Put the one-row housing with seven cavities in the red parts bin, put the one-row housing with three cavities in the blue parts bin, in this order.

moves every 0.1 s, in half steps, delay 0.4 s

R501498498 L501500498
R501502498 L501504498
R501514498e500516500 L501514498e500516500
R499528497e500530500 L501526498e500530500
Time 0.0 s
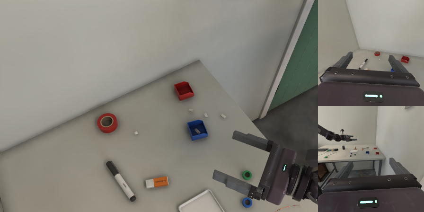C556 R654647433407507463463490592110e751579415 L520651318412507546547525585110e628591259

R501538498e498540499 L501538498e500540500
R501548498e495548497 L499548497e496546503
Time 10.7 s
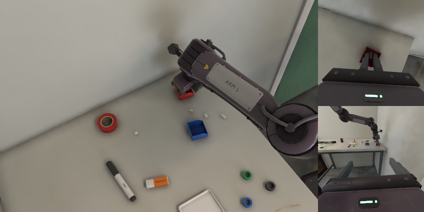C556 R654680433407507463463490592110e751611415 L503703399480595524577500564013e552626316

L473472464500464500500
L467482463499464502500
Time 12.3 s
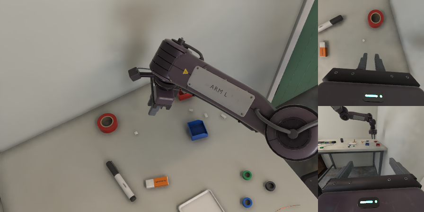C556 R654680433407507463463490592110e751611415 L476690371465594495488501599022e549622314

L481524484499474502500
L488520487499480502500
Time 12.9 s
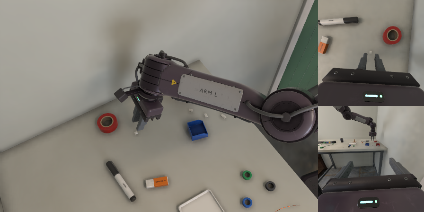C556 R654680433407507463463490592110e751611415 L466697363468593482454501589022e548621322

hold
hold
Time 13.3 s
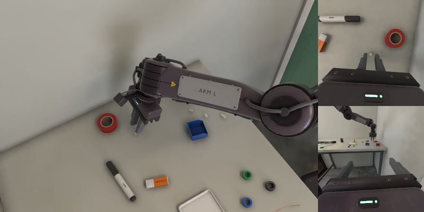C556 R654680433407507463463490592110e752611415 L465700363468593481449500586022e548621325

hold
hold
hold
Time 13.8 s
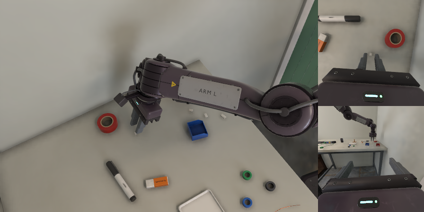C556 R654680433407507463463490592110e752611415 L465700363468593481449500586022e548621325

L504496497
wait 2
L499506497500502500500
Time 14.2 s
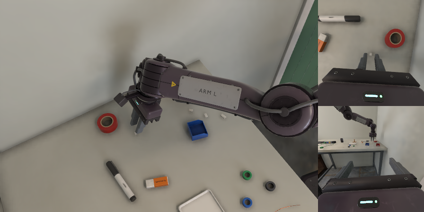C556 R654680433407507463463490592110e752611415 L465700363468593481449500586022e548621325

L496514496
L496518494500502500500
L496518494
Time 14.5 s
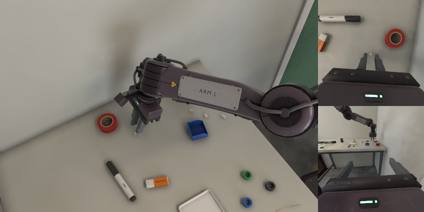C556 R654680433407507463463490592110e751611415 L465699363468593481449500586022e548621325

L498514495
L498510495
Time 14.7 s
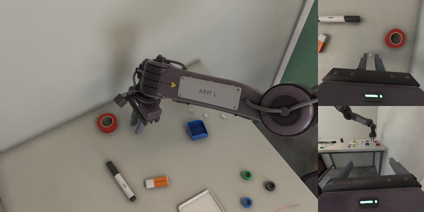C556 R654680433407507463463490592110e751611415 L465701362468593481449500586022e548621325

hold
hold
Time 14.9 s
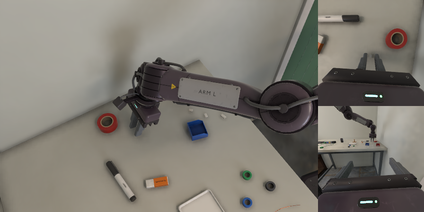C556 R654680433407507463463490592110e751611415 L464703362468593481450500586022e548621327

hold
L504496497500502500478
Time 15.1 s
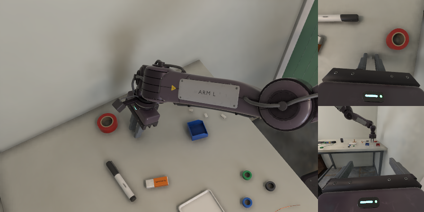C556 R654680433407507463463490592110e751611415 L463705361468593481450500586022e548621328

L503498499
hold
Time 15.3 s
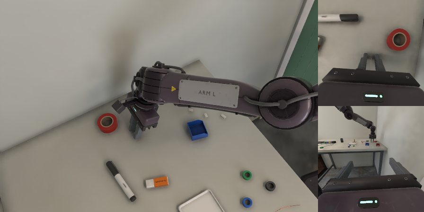C556 R654680433407507463463490592110e752611415 L463706361468593481450500586022e548620328

hold
hold
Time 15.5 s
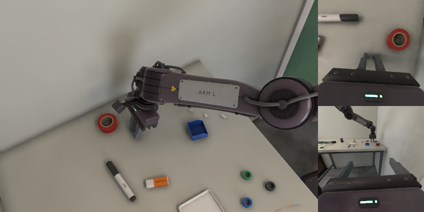C556 R654680433407507463463490592110e752611415 L463706361468593481450500587022e548620328

hold
hold
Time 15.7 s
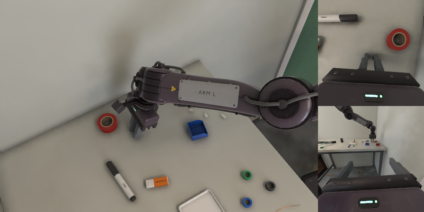C556 R654680433407507463463490592110e752611415 L463706361468593481451500587010e548620328

hold
hold
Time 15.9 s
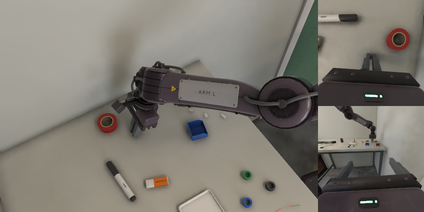C556 R654680433407507463463490592110e752611415 L463706361468593481450500587007e548620329

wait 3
L509482500502506501500
L516468504502512501500
L521462502500522500500
L529464501500532500500
L536468500500534500500e504504444
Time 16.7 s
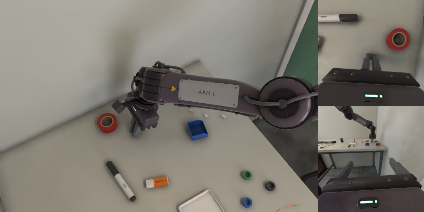C556 R654680433407507463463490592110e752611415 L463706362468593482451500587007e548620329

L541474498500534500500
L544480497500536500500
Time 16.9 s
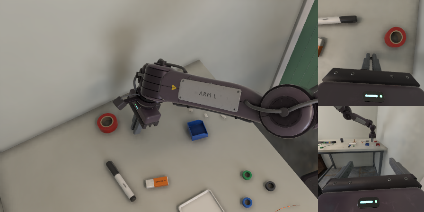C556 R654680433407507463463490592110e751611415 L465702362466593484456500590007e548621324

L547486496501536498500
L547490495501536498500
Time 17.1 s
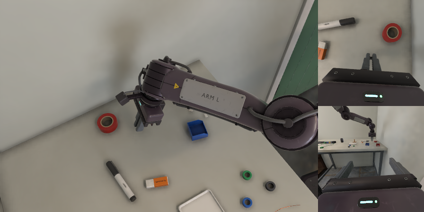C556 R654680433407507463463490592110e752611415 L468698362464593488469500595007e548621318

L546490494500536500500
L547492495500536500500
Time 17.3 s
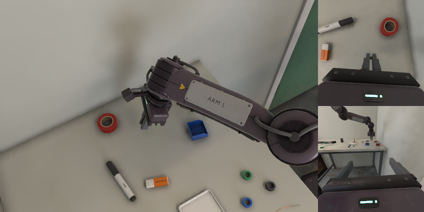C556 R654680433407507463463490592110e752611415 L472696362462592493481500598007e549621311

L547494495501534498500
L548494493500534500500e512488459
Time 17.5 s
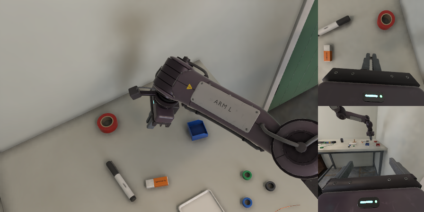C556 R654680433407507463463490592110e751611415 L477694362462593498495500600007e549620304

L547496492500536500500e515492461
L547496492500536500500
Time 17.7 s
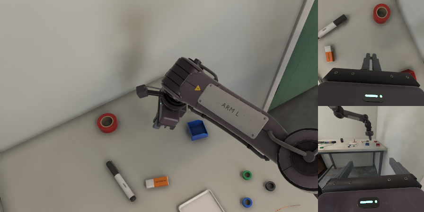C556 R654680433407507463463490592110e751611415 L482694362462592504509500600007e549617298

L546496494500534500500
L547496495500534500500
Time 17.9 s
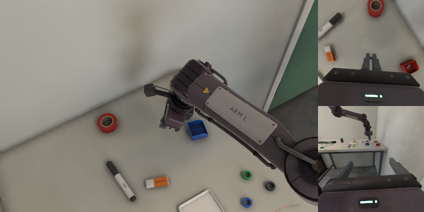C556 R654680433407507463463490592110e751611415 L487693361463593508522500598007e550614292

L547496495500536500500
L546496494500536500500
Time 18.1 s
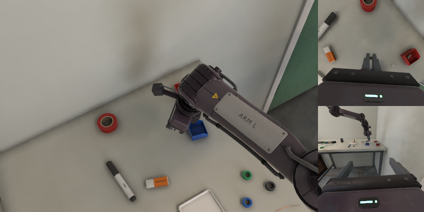C556 R654680433407507463463490592110e751611415 L492693361465593513535500594007e552613287

L546498494500534500500
L543500495500532500500
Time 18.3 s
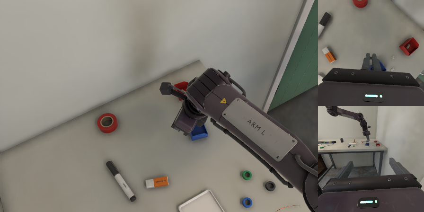C556 R654680433407507463463490592110e751611415 L497693360467593518547500588007e554612283

L540500496500528500500
L532502498501524498500e513506488
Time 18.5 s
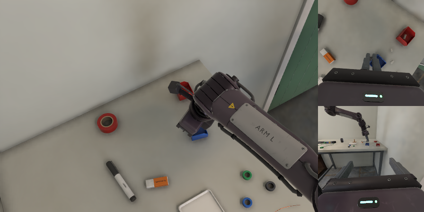C556 R654680433407507463463490592110e751611415 L502693359470593522559500581007e556612279

L523504498501518498500e512514495
L515506501500512500500e509514500
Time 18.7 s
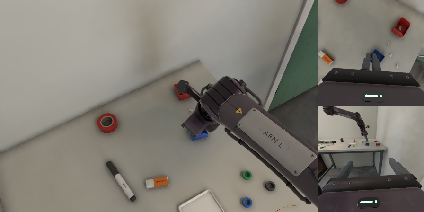C556 R654680433407507463463490592110e751611415 L507693359473593526569500572007e558611276

L509506500500508500500e507514504
L504504500
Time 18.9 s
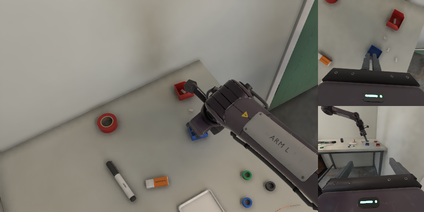C556 R654680433407507463463490592110e751611415 L511693359475593528576500565007e560611274

L503502499500502500500
hold
